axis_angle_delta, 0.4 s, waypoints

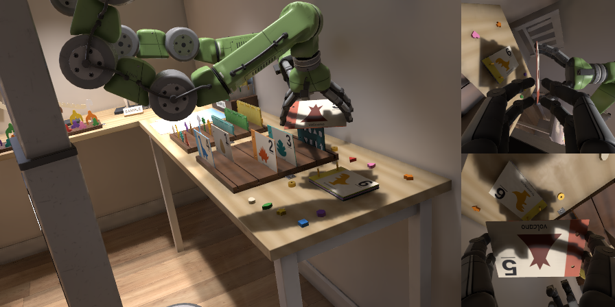R 485 -256 162, 29 26 -92, -66 75 1, 126, tips 19 -80 143, 18 80 143, -18 80 143, -18 -81 143. L 532 -160 214, -38 -82 -42, -36 -29 89, 10, tips 18 12 146, 18 -13 146, -18 -14 146, -18 11 146. Base. Camera -174 -1024 454, 44 83 -34, 85 -51 -16

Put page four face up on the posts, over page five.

right position: 0.3 -1.9 -3.5; rotation: -0.13 0.40 -0.90 18.6; thumb: 0.0 1.2 0.5; index: 0.0 -2.1 0.7; middle: 0.0 -1.9 0.7; ring: 0.0 2.1 0.8
left position: -6.4 9.4 -1.8; rotation: 0.27 -0.79 -0.56 26.2; gripper: 2.1; thumb: 0.0 0.6 0.0; index: 0.0 -0.5 0.0; middle: 0.0 -0.6 0.0; ring: 0.0 0.8 0.0
base: 0.0 0.0 0.0
